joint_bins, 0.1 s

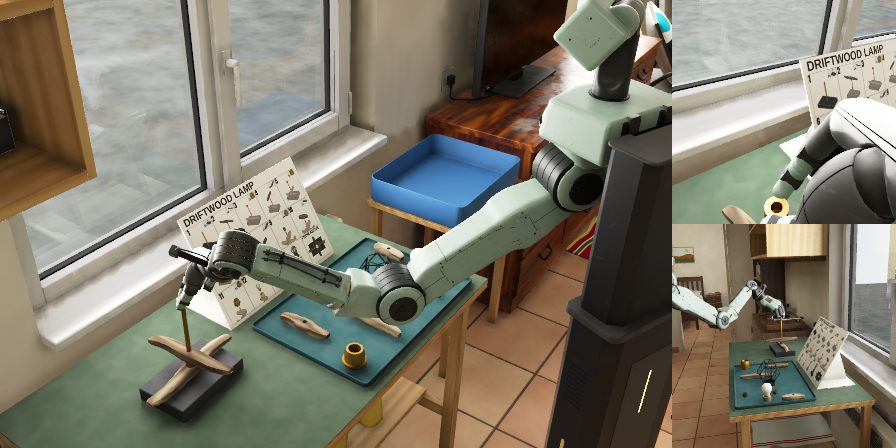R joints -71 50 71 -42 -97 96, 466 664 246, 25 43 -87, 86 -50 0, 7, tips 20 37 148, 21 73 150, 8 54 76, -14 52 68. Torso joints 583. Base. Camera -765 1050 1196, 72 -45 -53, -53 -85 0

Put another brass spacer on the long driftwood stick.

128 127 128 128 129 129 0 128 128 128 128 128 128 128 128 128 128 128 128 128 128 128 128
